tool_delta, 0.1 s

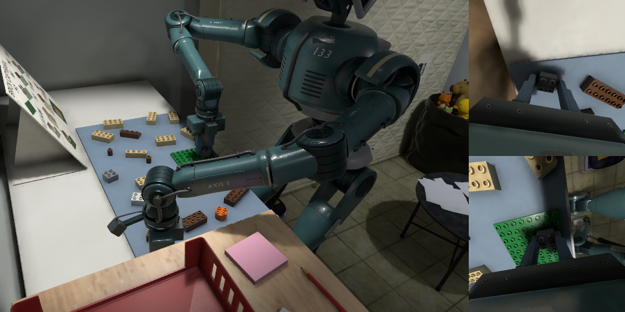R -30 623 964, -1 100 1, 86 0 51, 30. L -91 631 515, 0 100 0, -21 0 98, 43. Base. Camera 659, 6 55 83, 99 -11 0

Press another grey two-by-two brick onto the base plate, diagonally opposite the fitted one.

R500500510500500500470 L501500500500500500500 B500500500
